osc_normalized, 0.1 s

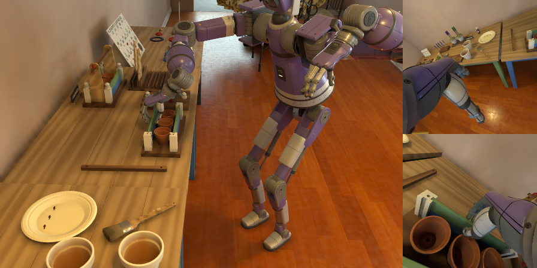R 623 -130 887, 9 -5 -99, 81 -58 11, 21, tips 15 31 125, 21 66 125, 4 67 124, -12 63 121. L 343 442 1192, 0 0 -100, -100 0 0, 96, tips 15 12 123, 21 -106 124, 4 -106 125, -13 -107 122. Base. Camera 1213 1106 1663, -48 -70 -53, -83 55 1

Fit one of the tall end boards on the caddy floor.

[-0.001, 0.001, 0.026, 0.000, 0.000, 0.000, 0.44, 0.007, 0.015, -0.006, -0.002, 0.007, 0.008, 0.000, 0.000, 0.000, 0.000, 0.016, 0.003, 0.000, 0.000, 0.000, 0.000, 0.000, 0.000, -1.00, 0.000, 0.000, 0.000, 0.000, 0.000, 0.000, 0.000, 0.000, 0.000, 0.000, 0.000, 0.000, 0.000, 0.000, 0.000]
